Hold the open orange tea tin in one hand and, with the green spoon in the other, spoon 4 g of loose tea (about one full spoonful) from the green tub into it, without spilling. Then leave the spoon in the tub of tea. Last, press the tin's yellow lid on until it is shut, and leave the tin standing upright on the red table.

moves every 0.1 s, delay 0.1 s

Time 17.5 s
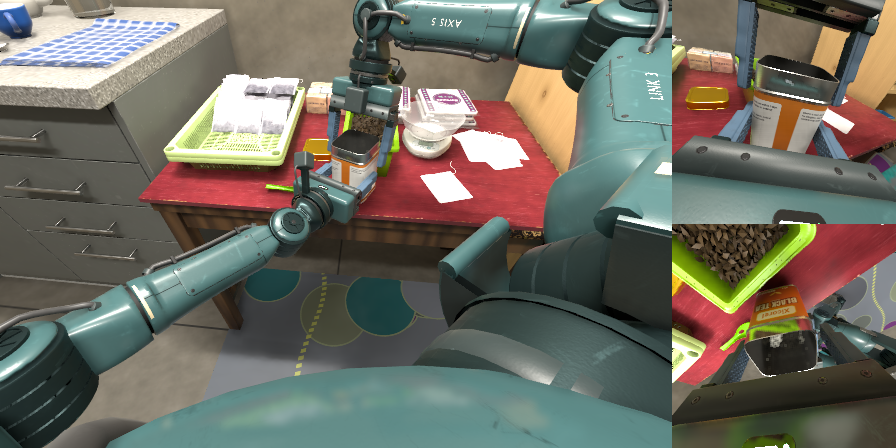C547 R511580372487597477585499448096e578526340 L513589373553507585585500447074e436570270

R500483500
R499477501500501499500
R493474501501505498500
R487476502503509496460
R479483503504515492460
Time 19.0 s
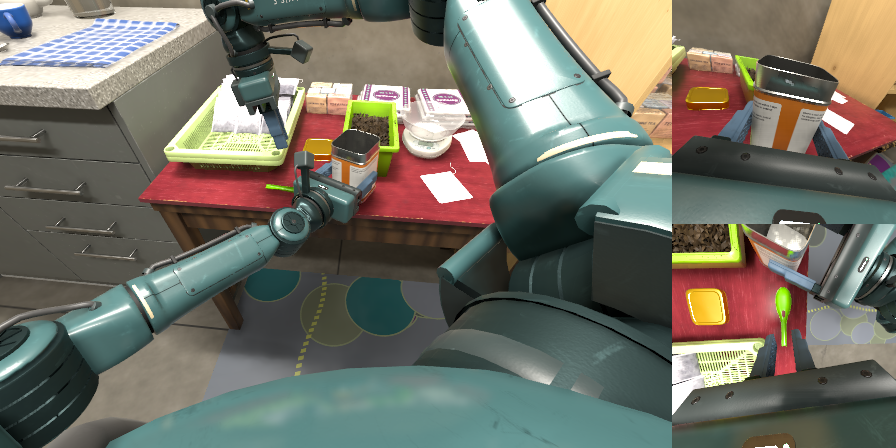C547 R474577377522597497506495400022e531513344 L513588373553507585585500447074e436570270

R486528501504513494500
R492527501502507497500
R497526500501503499500
R500523500
R500520500
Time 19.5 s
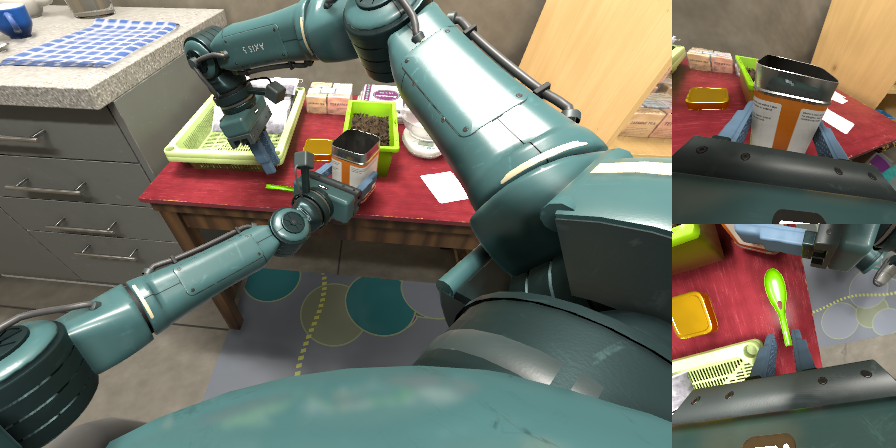C547 R469591377529596496488500401022e517522343 L513588373553507585585500447074e436570270

R500514501
R500509500
R500504500
hold
hold
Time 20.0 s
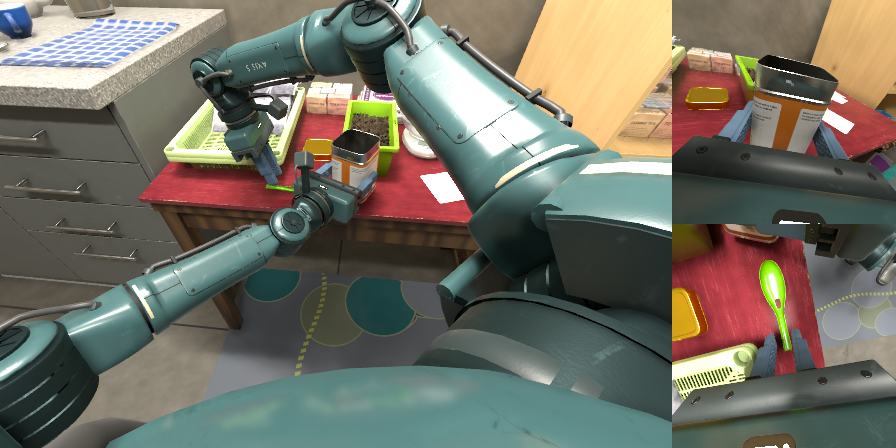C547 R469597377529596497488500401022e516525343 L513589373553507585585500447074e436570270

hold
R500501500
R500503500
R500505500
R500506500
R500506500
R500506500
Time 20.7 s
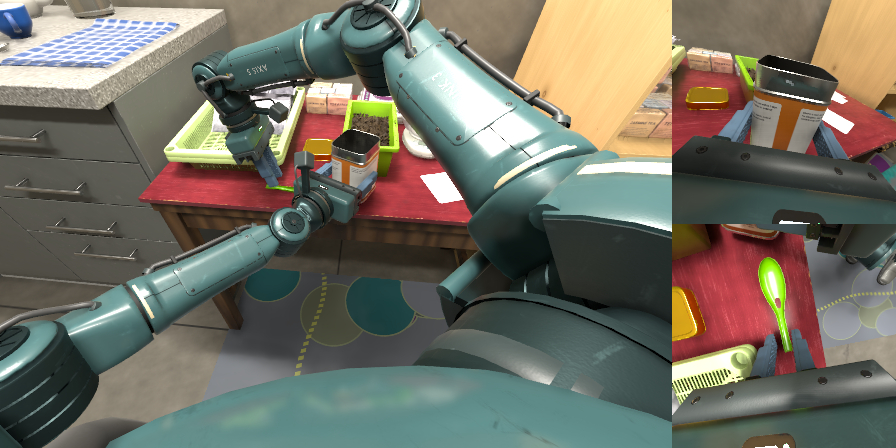C547 R469599377529596496488500401022e516526344 L513589373553507585585500447074e436570270

R500506500
R500506500
R500506500e501507502
R500506500
R501505500
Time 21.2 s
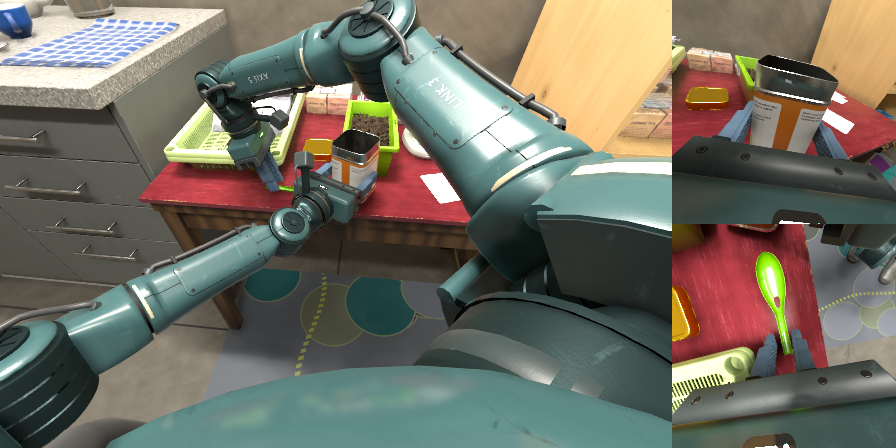C547 R469602377529596496488500401022e516529344 L513588373553507585585500447074e436570270

R500505500
R500505500
R500505500
R500504500
R500504500
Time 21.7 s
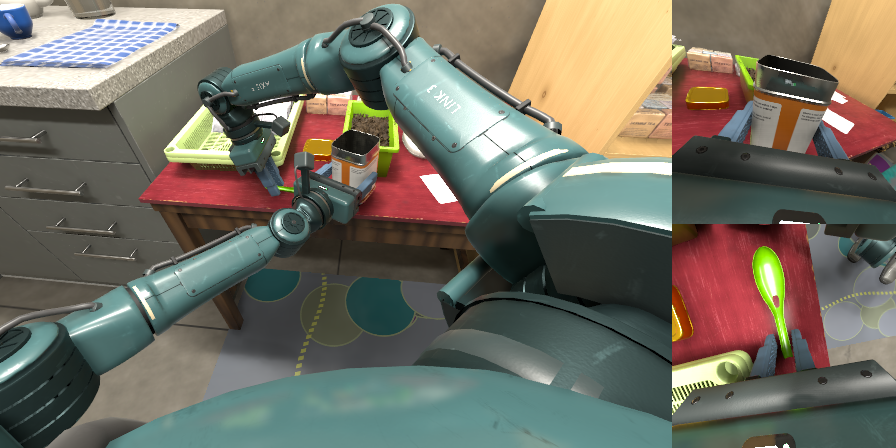C547 R469605377529596496488500401022e516531344 L513589373553507585585500447074e436570270

R500500500
hold
hold
hold
L500500500
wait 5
R500500500500500500488
hold
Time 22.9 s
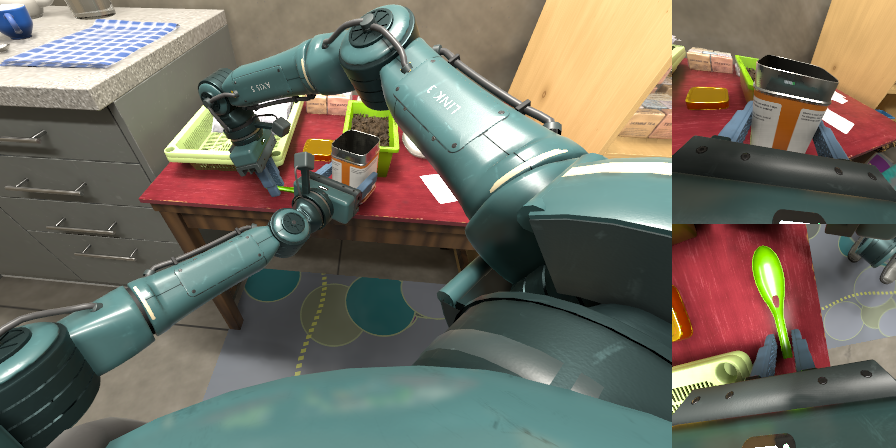C547 R469605377529596496488500401022e516531344 L513589373553507585585500447074e436570270

hold
hold
R500500500500500500497
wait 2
R500500500500500500494
R500500500500500500494
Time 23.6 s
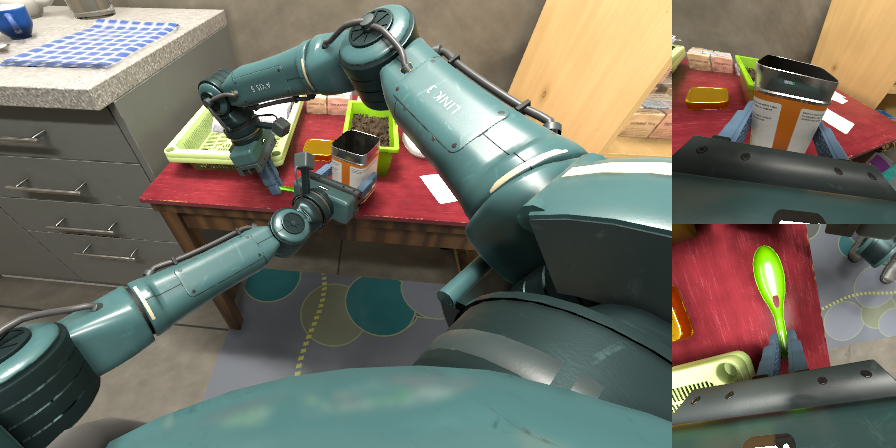C547 R469605378529596496488500401011e516531344 L513589373553507585585500447074e436570270

R500500500500500500495
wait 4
R499496500
R497491500
R495483500
R494477501
R493470502500499500500
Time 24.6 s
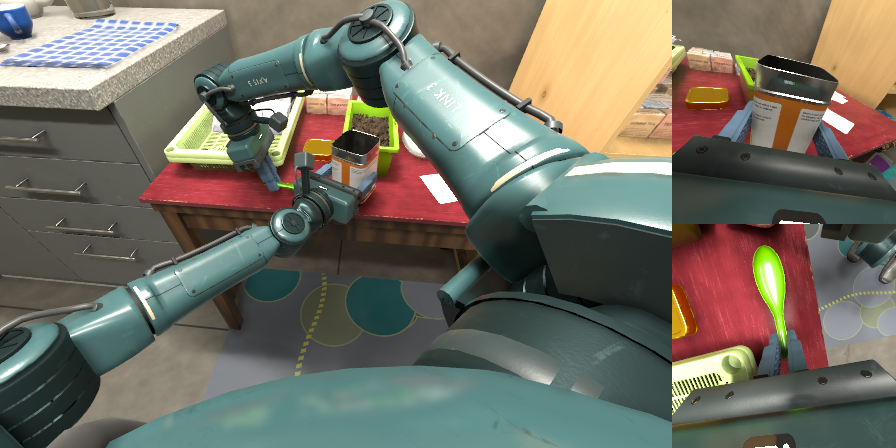C547 R468602377529596497489500401011e515529344 L513589373553507585585500447074e436570270

R494467503499496501500
R500467504497491504500
R507468507495487506500
R515470509493481508500
R519471510491477510500
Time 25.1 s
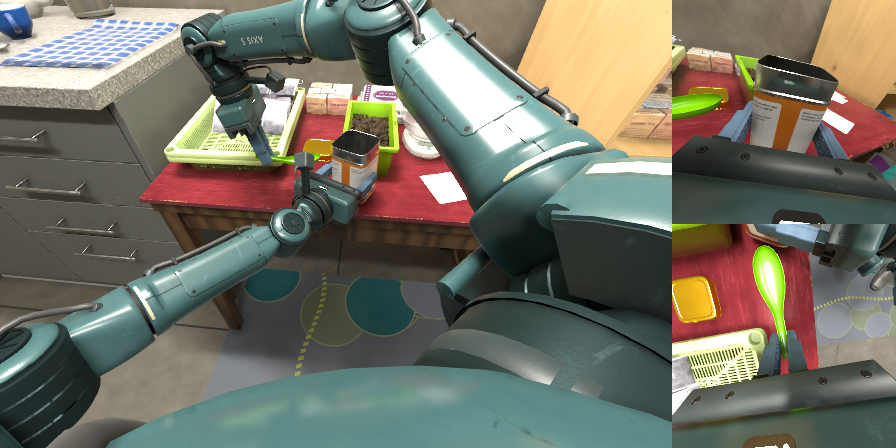C547 R467585380525597496500496400011e518522343 L513589373553507585585500447074e436570270

R523472511491474511500
R524472511491474511500
R527475509490473511500
R530479507490473511500
R533485505491474511500
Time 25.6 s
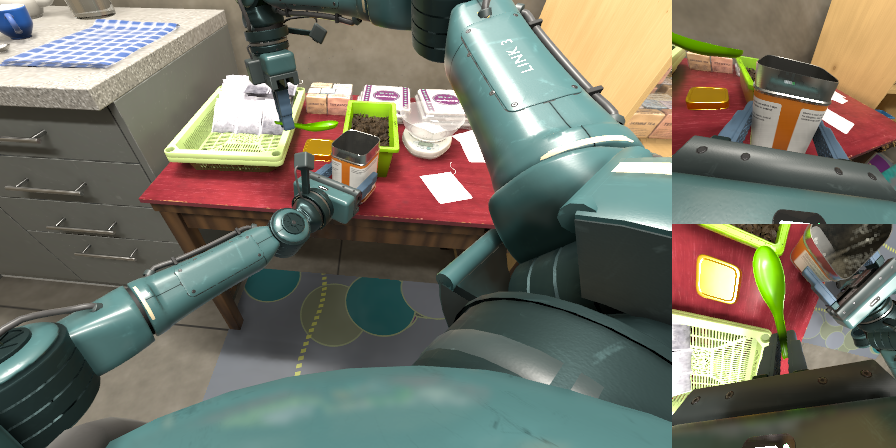C547 R481569385507599487551485415011e538518346 L513589373553507585585500447074e436570270

R536489503491474512500
R539493501490473512500
R541494500490473511500
R542495500490473511500
R541495500491474511500
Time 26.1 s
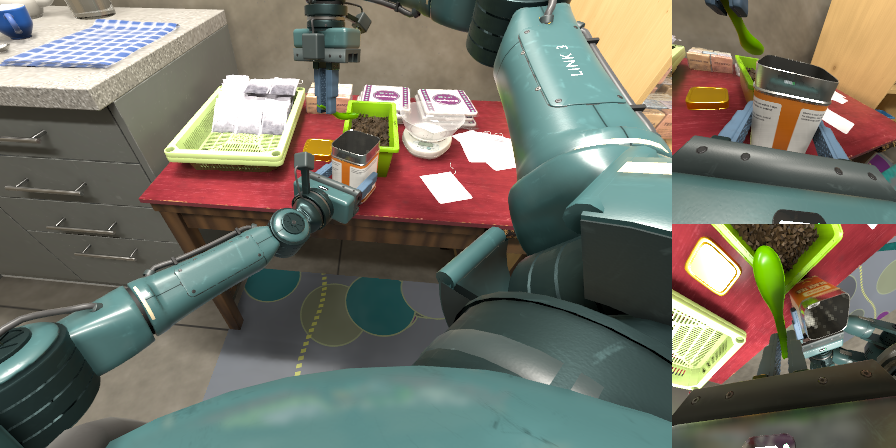C547 R499564386497596473584488448011e552520347 L513589373553507585585500447074e436570270

R537495500492476510500
R532496500493480509500
R524497500494485506500e505499498
R515498500497490504500e502496499
R506498500499495502500e501497499
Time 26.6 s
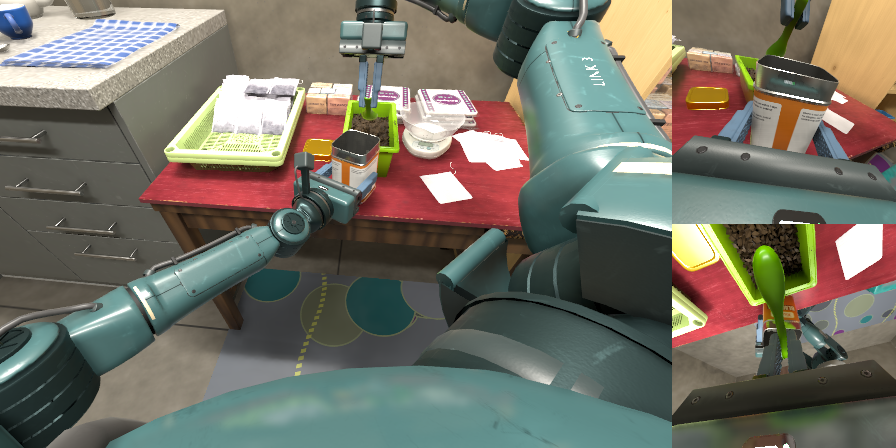C547 R518562387495590458599499486011e559522346 L513589373553507585585500447074e436570270

hold
hold
hold
R500504500
R501509500
